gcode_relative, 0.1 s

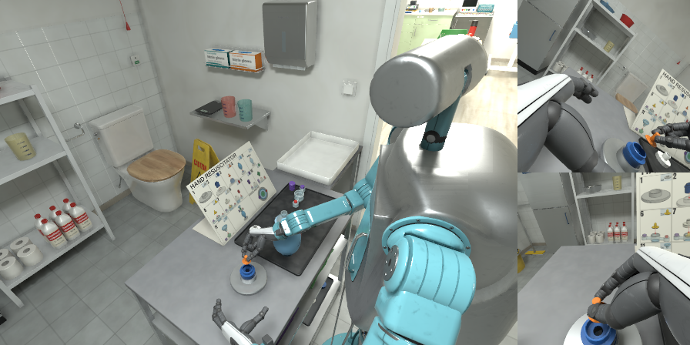R 481 -22 118, 29 68 -67, 92 -39 1, 0, tips 16 36 124, 16 59 125, 7 44 65. L 421 152 122, 19 -97 -17, -98 -19 0, 96, tips 15 25 115, 21 -119 116, 4 -120 117. Base. Camera 147 556 936, 34 -75 -57, -93 -37 -7

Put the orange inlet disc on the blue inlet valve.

T1 G91 G1 X0.4 Y0.8 Z-7.9 A0.2 B0.4 C0.3 S0.2
